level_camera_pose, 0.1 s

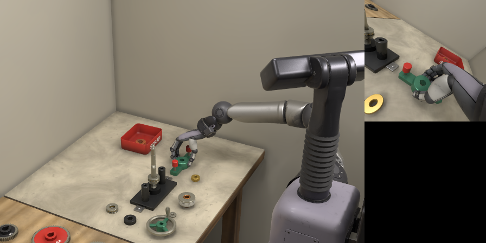R 11 979 1526, -18 92 -35, -89 0 45, 37, tips 13 15 104, 18 65 105, 3 65 105, -10 60 102. Base. Camera 1848, 1 48 88, 100 -1 0
R503745632482592465411500545037t500500500i500500500m500500500r500500500 B500500500

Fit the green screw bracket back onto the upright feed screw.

R503745632483592465411500545022t503532489i499478494m501487497r500494499
